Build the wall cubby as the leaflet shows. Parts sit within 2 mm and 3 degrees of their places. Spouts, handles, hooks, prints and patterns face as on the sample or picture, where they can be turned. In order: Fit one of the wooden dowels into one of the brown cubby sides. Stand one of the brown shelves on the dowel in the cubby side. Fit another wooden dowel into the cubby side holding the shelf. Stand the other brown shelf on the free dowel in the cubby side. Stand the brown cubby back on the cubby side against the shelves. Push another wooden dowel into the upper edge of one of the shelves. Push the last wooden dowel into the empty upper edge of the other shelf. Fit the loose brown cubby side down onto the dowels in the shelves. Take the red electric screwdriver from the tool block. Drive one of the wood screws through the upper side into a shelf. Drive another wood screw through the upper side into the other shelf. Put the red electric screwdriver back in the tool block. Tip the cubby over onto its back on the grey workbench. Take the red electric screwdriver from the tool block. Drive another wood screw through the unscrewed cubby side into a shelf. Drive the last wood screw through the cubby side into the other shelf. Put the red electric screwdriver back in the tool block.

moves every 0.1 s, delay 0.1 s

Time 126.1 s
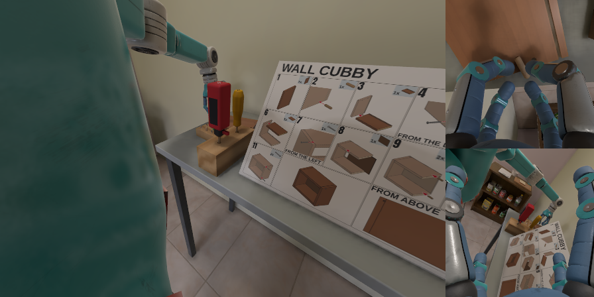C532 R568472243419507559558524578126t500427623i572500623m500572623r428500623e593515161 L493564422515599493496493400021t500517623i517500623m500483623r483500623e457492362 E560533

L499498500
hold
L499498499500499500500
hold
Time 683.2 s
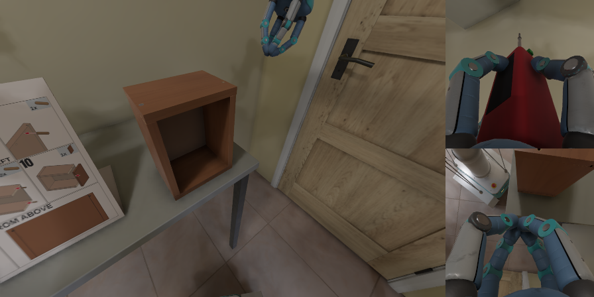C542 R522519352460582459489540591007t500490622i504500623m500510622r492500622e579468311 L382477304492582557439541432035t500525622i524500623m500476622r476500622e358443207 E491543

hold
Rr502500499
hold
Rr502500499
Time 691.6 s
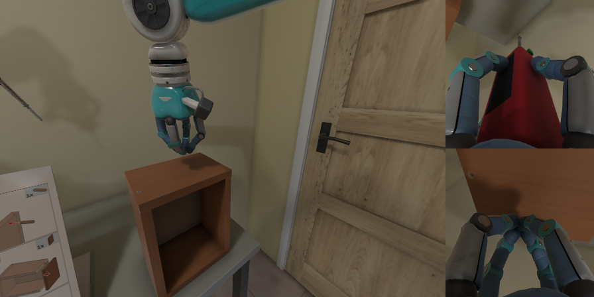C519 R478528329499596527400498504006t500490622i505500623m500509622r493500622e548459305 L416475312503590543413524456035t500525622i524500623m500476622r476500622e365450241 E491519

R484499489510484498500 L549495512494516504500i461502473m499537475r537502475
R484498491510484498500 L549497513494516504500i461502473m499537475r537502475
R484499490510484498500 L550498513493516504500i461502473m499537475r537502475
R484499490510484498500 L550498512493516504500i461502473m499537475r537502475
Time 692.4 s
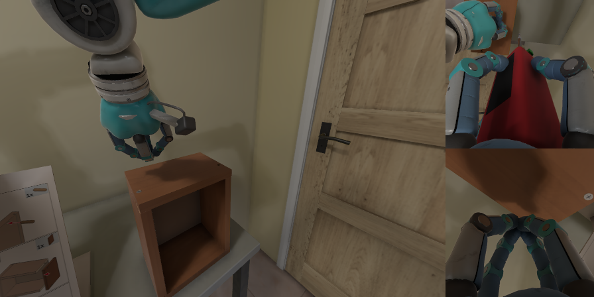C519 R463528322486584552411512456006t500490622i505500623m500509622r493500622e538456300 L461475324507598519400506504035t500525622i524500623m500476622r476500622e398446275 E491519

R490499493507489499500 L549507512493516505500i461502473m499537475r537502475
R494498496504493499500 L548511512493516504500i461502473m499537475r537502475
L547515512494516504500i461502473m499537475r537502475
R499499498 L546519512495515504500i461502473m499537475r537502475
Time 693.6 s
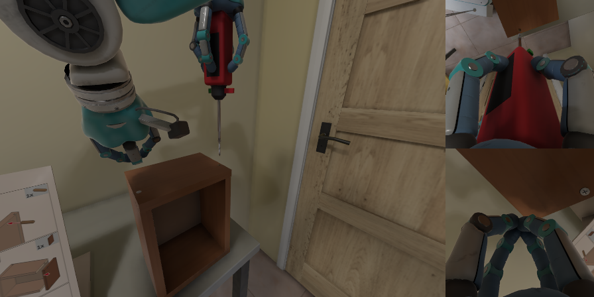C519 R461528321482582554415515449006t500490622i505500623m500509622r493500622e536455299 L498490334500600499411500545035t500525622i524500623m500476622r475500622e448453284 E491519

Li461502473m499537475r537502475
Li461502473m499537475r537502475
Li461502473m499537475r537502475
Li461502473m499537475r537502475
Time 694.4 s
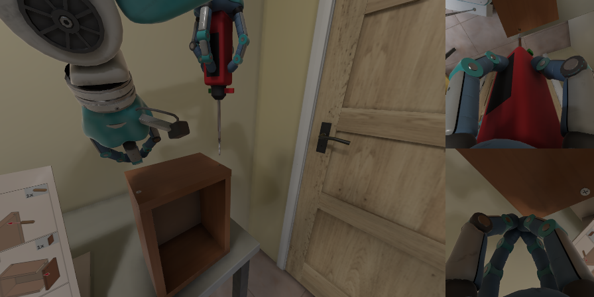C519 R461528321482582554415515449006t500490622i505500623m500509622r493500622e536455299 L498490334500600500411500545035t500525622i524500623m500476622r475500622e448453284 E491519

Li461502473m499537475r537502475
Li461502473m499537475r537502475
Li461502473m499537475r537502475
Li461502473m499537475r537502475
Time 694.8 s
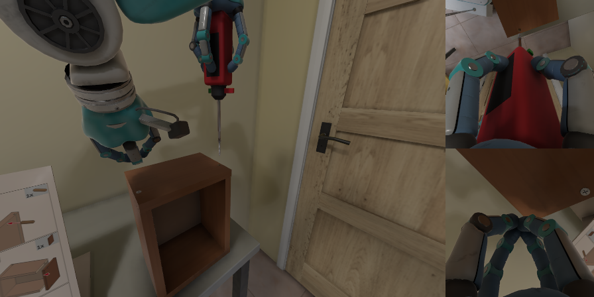C519 R461528321482582554415515449006t500490622i505500623m500509622r493500622e536455299 L498490334500600500411500545035t500525622i524500623m500476622r475500622e448453284 E491519

Li461502473m499537475r537502475
Li461502473m499537475r537502475
Li461502473m499537475r537502475
Li461502473m499537475r537502475
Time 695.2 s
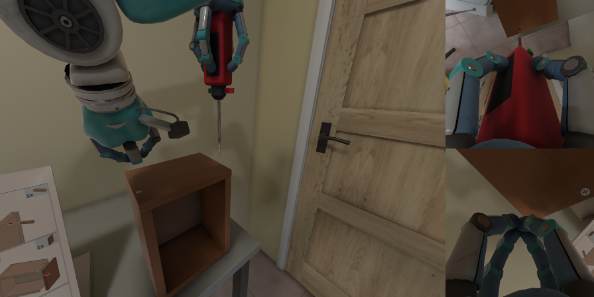C519 R461528321482582554415515449006t500490622i505500623m500509622r493500622e536455299 L498490334500600500411500545035t500525622i524500623m500476622r475500622e448453284 E491519

Li461502473m499537475r537502475
Li461502473m499537475r537502475
Li461502473m499537475r537502475
Li461502473m499537475r537502475
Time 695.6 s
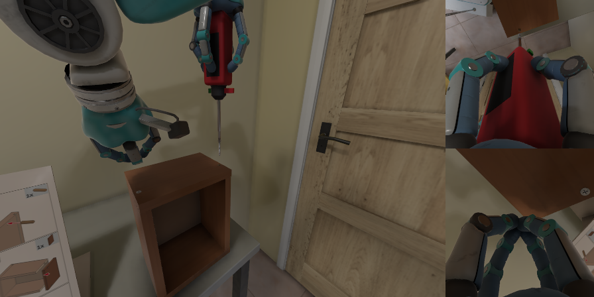C519 R461528321482582554415515449006t500490622i505500623m500509622r493500622e536455299 L498490334500600500411500545035t500525622i524500623m500476622r475500622e448453284 E491519

R501500499 L500500499i461502473m499537475r537502475
R504507498 L499506498i461502473m499537475r537502475
R507513498 L498510497i461502473m499537475r537502475
R505513499 L499506497i461502473m499537475r537502475
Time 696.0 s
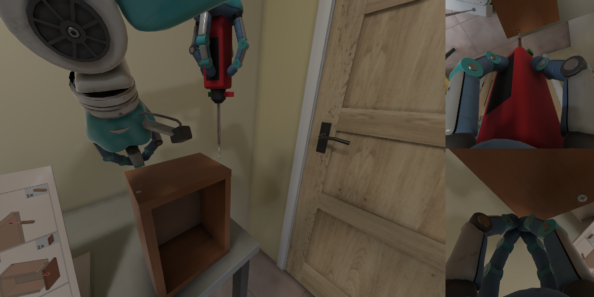C519 R462531320482582554415515449006t500490622i505500623m500509622r493500622e536457300 L498493333500600500411500545035t500525622i524500623m500476622r475500622e446455285 E491519

R503511499 L500500498i461502473m499537475r537502475
R501509498 Li461502473m499537475r537502475
R501507498 Li461502473m499537475r537502475
R500503499 Li461502473m499537475r537502475
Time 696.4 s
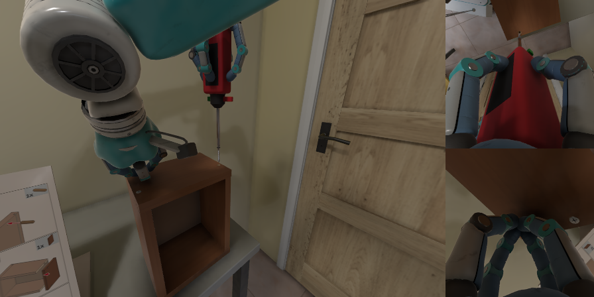C519 R463536320482582554415515449006t500490622i505500623m500509622r493500622e536460301 L497494333500600500411500545035t500525622i524500623m500476622r475500622e445455285 E491519

Li461502473m499537475r537502475
Rm500497498 Li461502473m499537475r537502475
Li461502473m499537475r537502475
Li461502473m499537475r537502475
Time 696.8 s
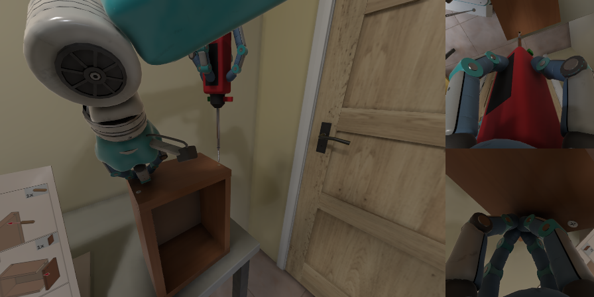C519 R463536320482582554415515449006t500490622i504500623m500509622r493500622e536460301 L497494333500600500411500545035t500525622i524500623m500476622r475500622e445455285 E491519

R500500499 Li461502473m499537475r537502475
R500501499 Li461502473m499537475r537502475
R501501499 Li461502473m499537475r537502475
Li461502473m499537475r537502475
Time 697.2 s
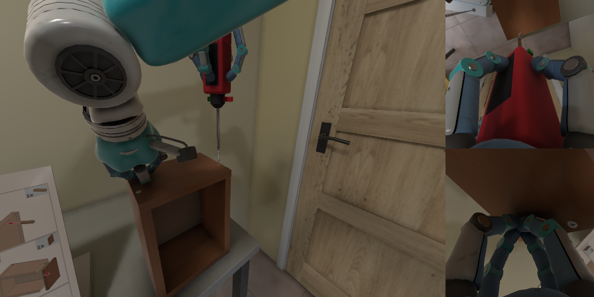C519 R463536320482582555415515449006t500490622i504500622m500509622r493500622e536460301 L497494333500600500411500545035t500525622i524500623m500476622r475500622e445455285 E491519

L500498499i461502473m499537475r537502475
Li461502473m499537475r537502475
Li461502473m499537475r537502475
R500501499 Li461502473m499537475r537502475
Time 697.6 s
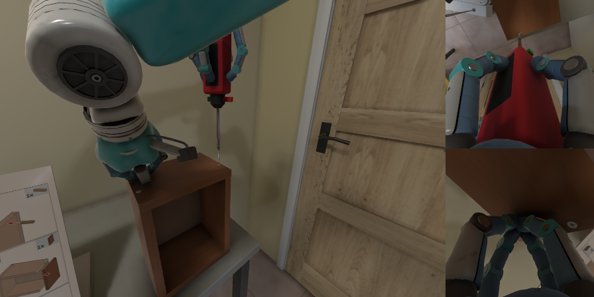C519 R463536320482582555415515449006t500490622i504500622m500509622r493500622e536460301 L497494333500600500411500545035t500525622i524500623m500476622r475500622e445455285 E491519

R500502499 Li461502473m499537475r537502475
R501504499e498500499 Li461502473m499537475r537502475
Li461502473m499537475r537502475
Li461502473m499537475r537502475
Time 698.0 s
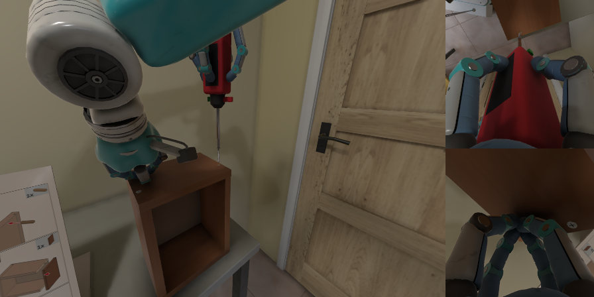C519 R463537321482582555415515449006t500490622i504500622m500509621r493500622e536460301 L497494333500600500411500545035t500525622i524500623m500476622r475500622e445455286 E491519

Li461502473m499537475r537502475
Rm500498499 Li461502473m499537475r537502475
Li461502473m499537475r537502475
Li461502473m499537475r537502475
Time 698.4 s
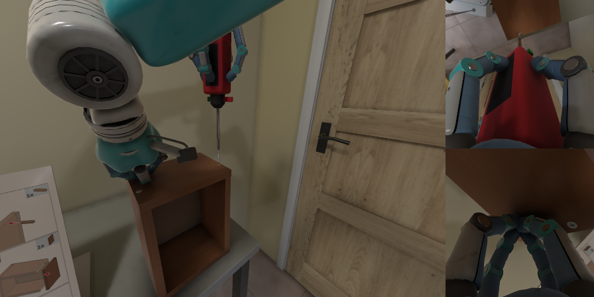C519 R463537321482582555415515449006t500490622i503500622m500509621r493500622e536460301 L497494333500600500411500545035t500525622i524500623m500476622r475500622e445455286 E491519

Li461502473m499537475r537502475
Li461502473m499537475r537502475
Ri499500499 Li461502473m499537475r537502475
Li461502473m499537475r537502475
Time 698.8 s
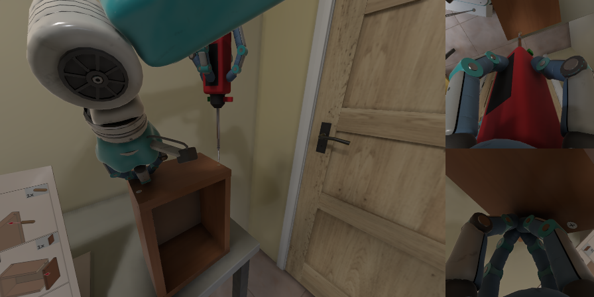C519 R463537321482582555415515449006t500490622i503500622m500509621r492500622e536460301 L497494333500600500411500545035t500525622i524500623m500476622r475500622e445455286 E491519

Li461502473m499537475r537502475
Li461502473m499537475r537502475
Li461502473m499537475r537502475
L500499499i461502473m499537475r537502475
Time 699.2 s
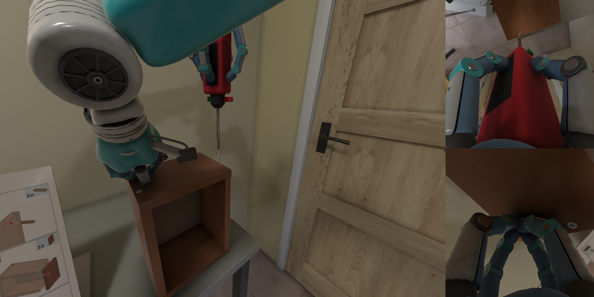C519 R463537321482582555415515449006t500490622i504500621m500509621r492500622e536460301 L497494333500600500411500545035t500525622i524500623m500476622r475500622e445455286 E491519

Rm500499500 L500503500i461502473m499537475r537502475e499499500
L500507501t500473484i461502472m499537475r537502475
L500508500i461502472m499537475r537502475
L500509499i461502473m499537475r537502475
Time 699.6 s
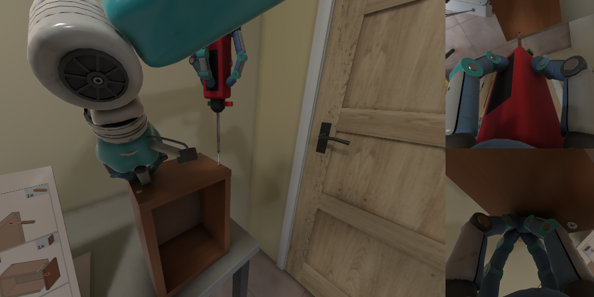C519 R463537321482582555415515449006t500490622i504500621m500509621r492500622e536460301 L498497333500600500411500545035t500525622i524500623m500476622r475500622e445456286 E491519

L500509499i461502473m499537475r537502475
L500508500i461502473m499537475r537502475
L500504500i461502473m499537475r537502475
Ri499500500 Li461502473m499537475r537502475
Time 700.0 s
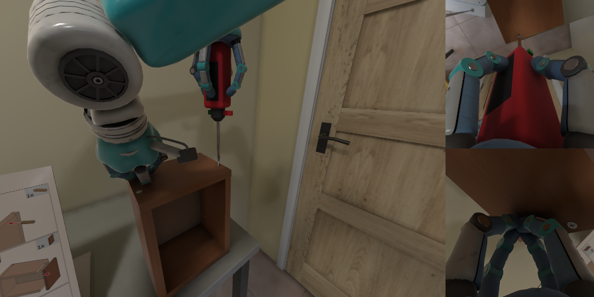C519 R463537321482582555415515449006t500490622i504500621m500509621r493500622e536460301 L497500334500600500411500545035t500525622i524500623m500476622r475500622e444458287 E491519

Li461502473m499537475r537502475
L500501499500500501500i461502473m499537475r537502475
Li461502473m499537475r537502475
Rm500500499 Li461502473m499537475r537502475
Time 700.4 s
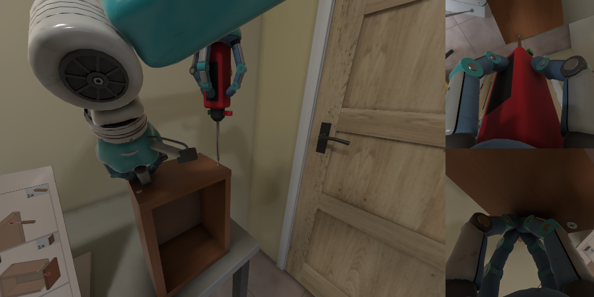C519 R463537321482582555415515449006t500490622i503500622m500509621r492500622e536460301 L497500334499600500410499545035t500524622i524500623m500476622r476500622e444458287 E491519

Ri500500499 Li461502473m499537475r537502475
L500502500i461502473m499537475r537502475
L500505500i461502473m499537475r537502475
L501507500i461502473m499537475r537502475
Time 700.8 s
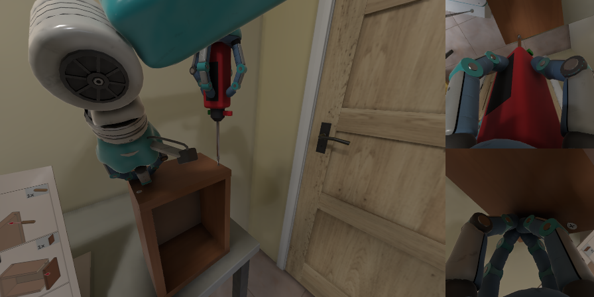C519 R463537321482582555415515449007t500490622i503500621m500510620r492500622e536460301 L497501334499600500410499545035t500524622i524500623m500476622r476500622e444458287 E491519

L500509500i461502473m499537475r537502475
L500511500i461502473m499537475r537502475
L500514500
L500515500
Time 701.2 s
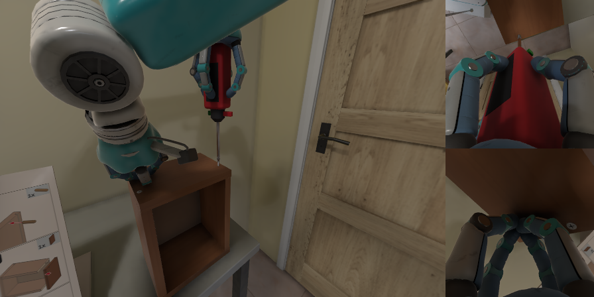C519 R463537321482582555415515450007t500490622i503500621m500510620r492500622e536460301 L498501334500600501410499544035t500524622i524500623m500476622r476500622e444459287 E491519

hold
hold
hold
hold
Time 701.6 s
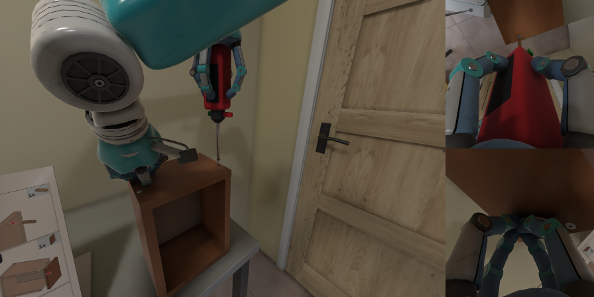C519 R463537321482582555415515450007t500490622i503500621m500510620r492500622e536460301 L498501334500600501410499544035t500524622i524500623m500476622r476500622e444459287 E491519

hold
hold
L500514501
L500515501
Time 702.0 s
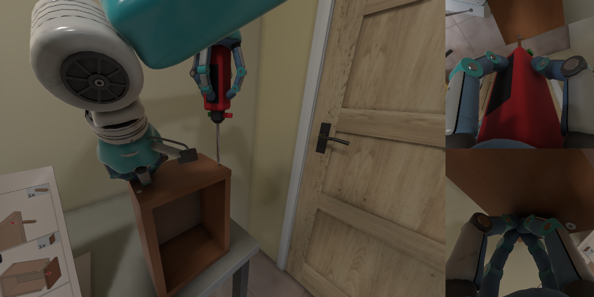C519 R463537321482582555415515450007t500490622i503500621m500510620r492500622e536460301 L497502334500600501410499544035t500524622i524500623m500476622r476500622e444459287 E491519

L500515501
hold
hold
hold
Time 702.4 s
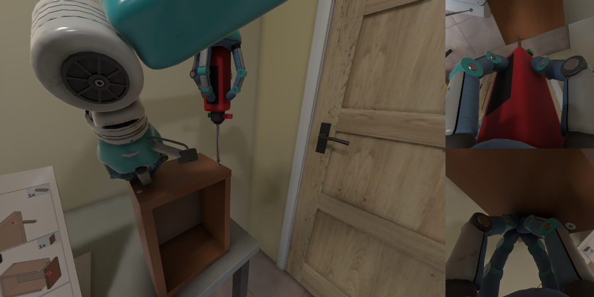C519 R463537321482582555415515450007t500490622i503500621m500510620r492500622e536460301 L497502334500600501410499544035t500524622i524500623m500476622r476500622e443459287 E491519

hold
hold
hold
hold
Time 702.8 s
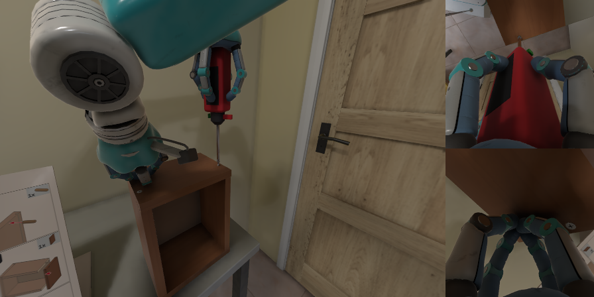C519 R463537321482582555415515450007t500490622i503500621m500510620r492500622e536460301 L497502334499600500410499544035t500524622i524500623m500476622r476500622e443459287 E491519

hold
hold
hold
L500513501
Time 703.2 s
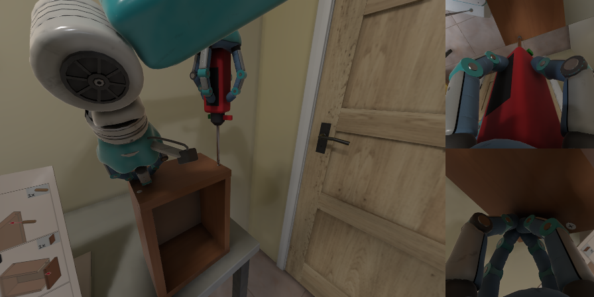C519 R463537321482582555415515450007t500490622i503500621m500510620r492500622e536460301 L497503334499600500410499544035t500524622i524500623m500476622r476500622e443460287 E491519

L500515501
hold
hold
hold
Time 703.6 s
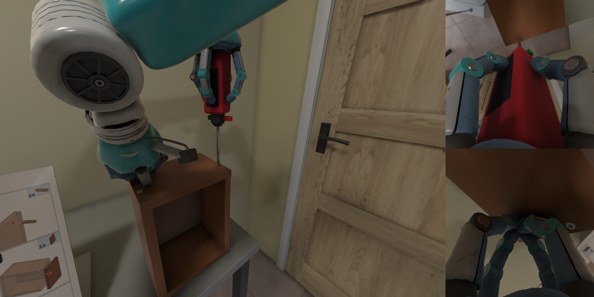C519 R463537321482582555415515450007t500490622i503500621m500510620r492500622e536460301 L497503334500600500410499544035t500524622i524500623m500476622r476500622e443460287 E491519

hold
hold
hold
hold
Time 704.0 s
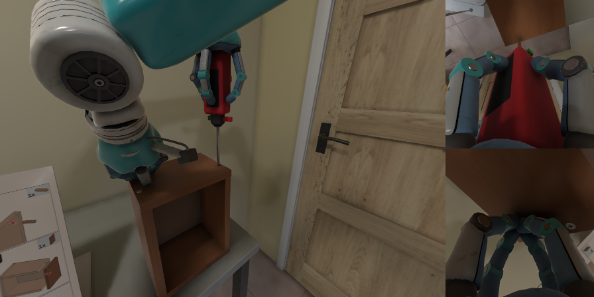C519 R463537321482582555415515450007t500490622i503500621m500510620r492500622e536460301 L497503334499600500410499544035t500524622i524500623m500476622r476500622e443460287 E491519

hold
hold
hold
L501514501
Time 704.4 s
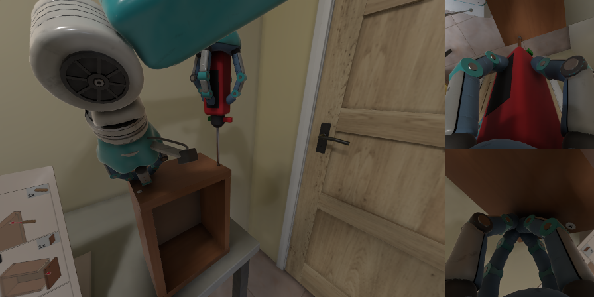C519 R463537321482582555415515450007t500490622i503500621m500510620r492500622e536460301 L497504334500600500410499544035t500524622i524500623m500476622r476500622e443460287 E491519

L500515501
L500515500
hold
hold
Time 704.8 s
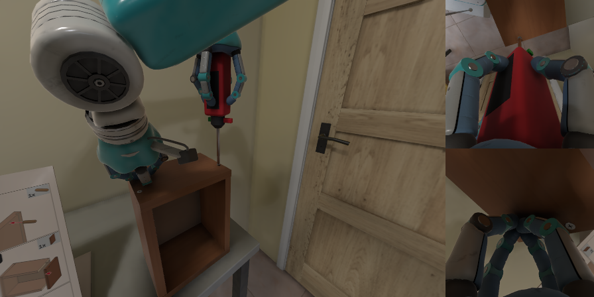C519 R463537321482582555415515450007t500490622i503500621m500510620r492500622e536460301 L498504334500600501410499543035t500524622i524500623m500476622r476500622e443460288 E491519

hold
L500514501
hold
hold
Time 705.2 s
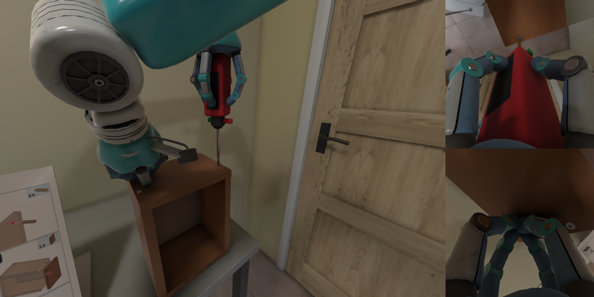C519 R463537321482582555415515450007t500490622i503500621m500510620r492500622e536460301 L498504334500600501410499543035t500524622i524500623m500476622r476500622e443461288 E491519

hold
L500514501
L500515501
L500515501
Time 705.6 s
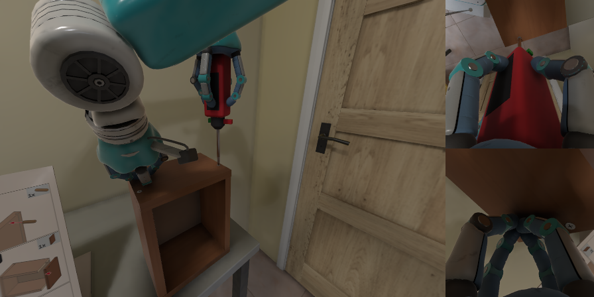C519 R463537321482582555415515450007t500490622i503500621m500510620r492500622e536460301 L498505334500600501410499543035t500524622i524500623m500476622r476500622e443461288 E491519

hold
hold
hold
hold
hold
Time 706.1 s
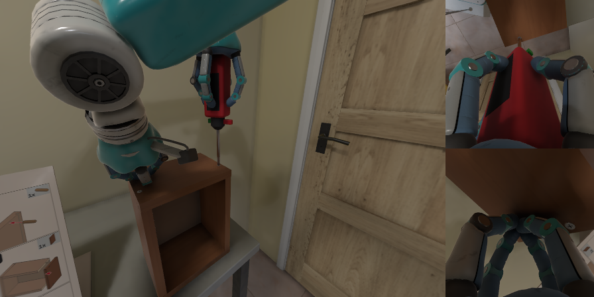C519 R463537321482582555415515450007t500490622i503500621m500510620r492500622e536460301 L497505334500600500409500542035t500524622i524500623m500476622r476500622e443461288 E491519

hold
L500515501
L500516501
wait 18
L500515501
L500511501
L500505501
L501500501
L500495500
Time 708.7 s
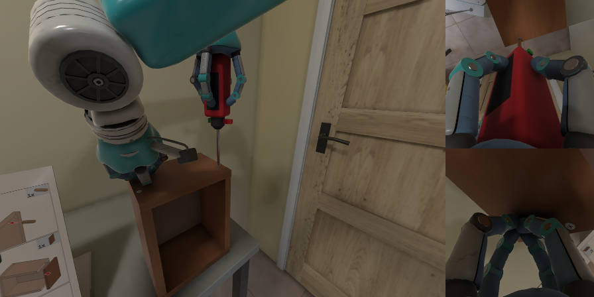C519 R463537320482582555415515449007t500490622i503500621m500510620r492500622e536460301 L498504334499600500410500543035t500525622i524500623m500476622r476500622e444461287 E491519

L500490499
L500486499
L500490499
hold
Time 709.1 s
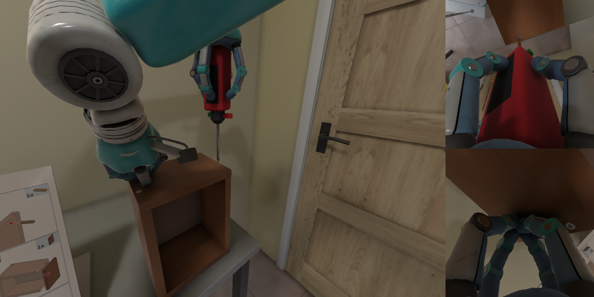C519 R463537320482582555415515449007t500490622i503500621m500510620r492500622e536460301 L498501333499600500411499545035t500525622i524500623m500476622r475500622e444459287 E491519

L500497500
hold
hold
hold
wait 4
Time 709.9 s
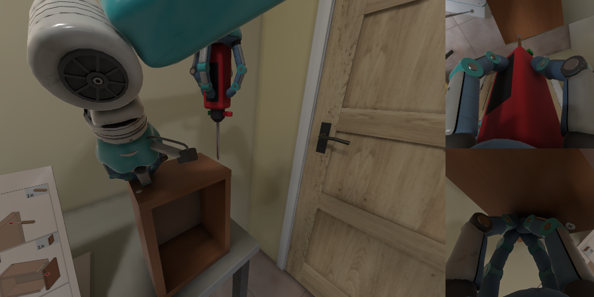C519 R463537320482582555415515449007t500490622i503500621m500510620r492500622e536460301 L498501334499600500411499545035t500525622i524500623m500476622r475500622e444459286 E491519

hold
hold
hold
hold
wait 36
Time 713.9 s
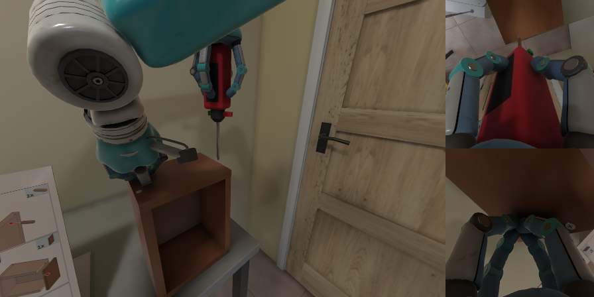C519 R463537320482582555415515449007t500490622i503500621m500510620r492500622e536460301 L498501334499600500411499545035t500525622i524500623m500476622r475500622e444459287 E491519

hold
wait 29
R500491500i500500501 L500486499
R502479499t500498500i505500502m500504502r498500500 L497474499501501499500
R512473494498501503500t500489501i517500503m500513502r488500501 L487470498504502497500e478484498
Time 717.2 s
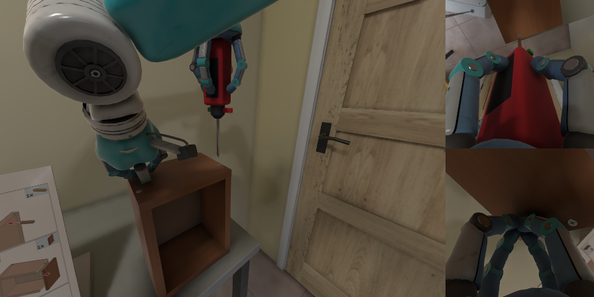C519 R463533320482582554415515449008t500489622i505500622m500511621r493500622e537457300 L497496334500600500411500545035t500525622i524500623m500476622r475500622e444456286 E491519

R523476487496502505500t500483501i527500502m500521502r480500501 L475472496508504495500e455485499
R536486482494503507500t500484501i525500501m500519501r480500501 L465475496510505493500
R545496480492504510500 L461479496511505492500
R552501486491504512500i507500499m500505500 L460482494512506492500
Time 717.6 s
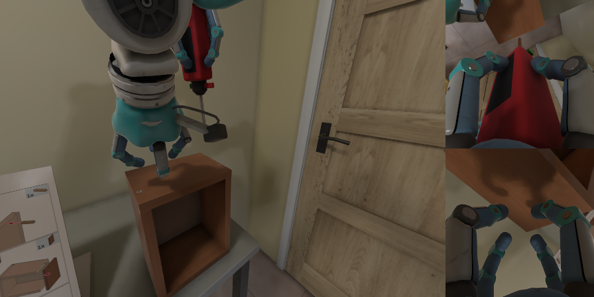C519 R478527314475584548412501452044t500472623i530500624m500530623r474500623e554452305 L484486333510598514414501551035t500525622i524500623m500476622r475500622e422452285 E491519

R554502494490504512500i502500500e569504507 L460484491512506492500
R553502505490505512500t500499500e572505500 L459486487512506492500
R551502516490505512500i499500500m500499500e575508493 L458488482511506492500
R550502522490505512500 L460491478510505493500
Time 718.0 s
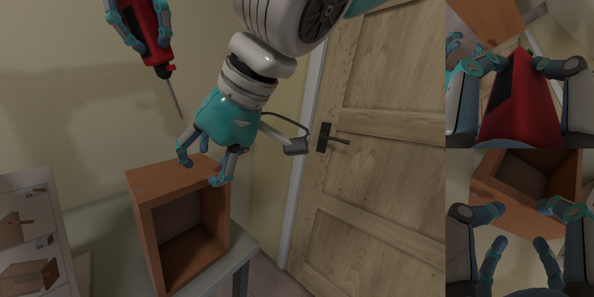C519 R500528315462584538411478460047t500470623i532500624m500531623r471500623e585454305 L466481328524592530419502559035t500525622i524500623m500476622r476500622e395455276 E491519

R548502523490504511500 L463493474509505494500e450507467
R538501519492503509500i499500500 L464496472508505495500e453506462
R527500513495503507500 L464497471508504495500e457508459
R514499506497502504500i499500500m500499501 L469498475507503495500
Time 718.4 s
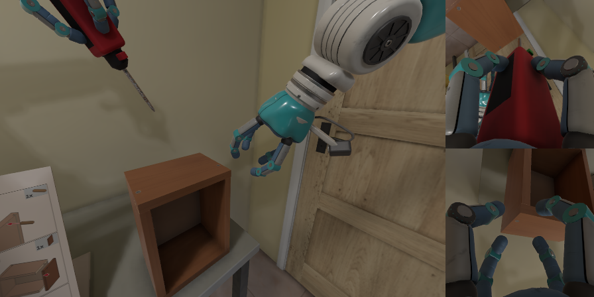C519 R517529324451582530414460469047t500470623i531500623m500531623r471500623e607457297 L448479316535584541424500565035t500525622i524500623m500476622r476500622e374459260 E491519

Ri499500500 L478497481505503497500
R501499501 L489498489
hold
L500498499500500500500
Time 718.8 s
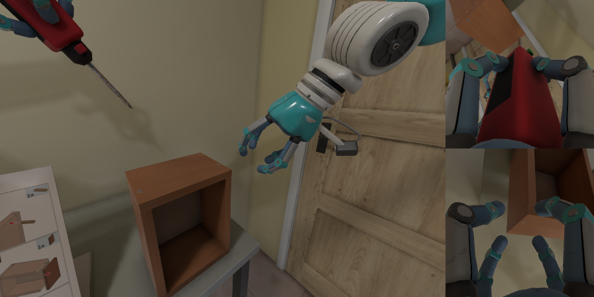C519 R517529324451582530414459470046t500470623i530500623m500530624r471500623e609457297 L444479313537582543425499566035t500524622i524500623m500476622r476500622e368460252 E491519

hold
R500498498 L500497499
R500494498e504505500 L500493499e501502503
R500487499e507507500 L501486499e501500506
